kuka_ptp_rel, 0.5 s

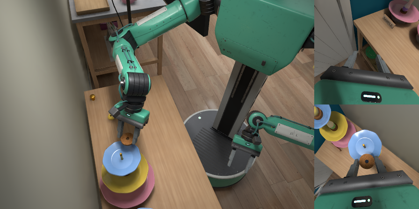R joints 64 34 -58 98 53 -90 -141, 690 -164 325, 41 8 -91, 22 -97 1, 48. L joints 23 45 -73 130 -12 -91 -91, 436 195 120, 70 17 -70, 23 -97 -1, 59. Torso joints 744. Base. Camera 956 170 1051, -48 -37 -79, -62 79 1

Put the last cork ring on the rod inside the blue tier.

R: PTP_REL {A1 2.83, A2 -4.43, A3 -1.00, A4 -9.10, A5 -0.65, A6 1.70, A7 -3.77}
R: GRIP(38.1)
L: PTP_REL {A1 -0.01, A2 -0.01, A3 -0.01, A4 0.03, A5 -0.03, A6 -0.05, A7 0.00}
